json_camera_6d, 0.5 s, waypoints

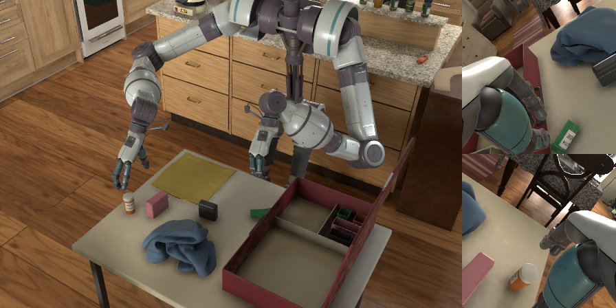R -363 81 1894, -1 80 60, -52 51 -69, 119, tips 21 -14 152, 30 130 154, 6 130 155. L 107 59 1858, 7 81 59, 33 -57 75, 15, tips 21 -40 153, 29 -76 155, 6 -76 154. Base. Camera 1360, 1 -80 -60
{"right": {"position": [-0.363, 0.081, 1.894], "rotation": [0.856, 0.321, -0.406, -0.517, 0.511, -0.687], "gripper": 0.119, "thumb": [0.021, -0.014, 0.152], "index": [0.030, 0.130, 0.154], "middle": [0.006, 0.130, 0.155]}, "left": {"position": [0.107, 0.059, 1.858], "rotation": [-0.940, -0.139, 0.310, 0.332, -0.575, 0.748], "gripper": 0.015, "thumb": [0.021, -0.040, 0.153], "index": [0.029, -0.076, 0.155], "middle": [0.006, -0.076, 0.154]}, "base": [0.000, 0.000, 0.000]}

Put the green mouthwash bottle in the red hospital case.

{"right": {"position": [-0.363, 0.081, 1.894], "rotation": [0.856, 0.320, -0.407, -0.518, 0.511, -0.686], "gripper": 0.119, "thumb": [0.021, -0.014, 0.152], "index": [0.030, 0.130, 0.154], "middle": [0.006, 0.130, 0.155]}, "left": {"position": [0.086, 0.142, 1.875], "rotation": [-0.898, 0.213, 0.384, 0.195, -0.590, 0.783], "gripper": 0.055, "thumb": [0.021, -0.020, 0.153], "index": [0.030, -0.096, 0.155], "middle": [0.006, -0.096, 0.154]}, "base": [0.000, 0.000, 0.000]}
